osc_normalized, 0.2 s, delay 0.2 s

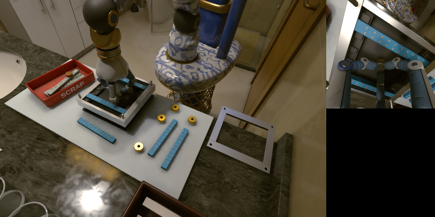R 492 52 52, 1 0 -100, -21 98 0, 17, tips 0 -17 132, 15 8 132, -14 8 132. Camera 722 414 481, -51 -39 -77, -65 76 4

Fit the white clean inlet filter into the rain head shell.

[0.001, 0.001, 0.023, 0.000, 0.000, 0.000, 0.79, 0.000, -0.115, 0.083, 0.141, 0.084, 0.129, -0.140, 0.091, 0.135]
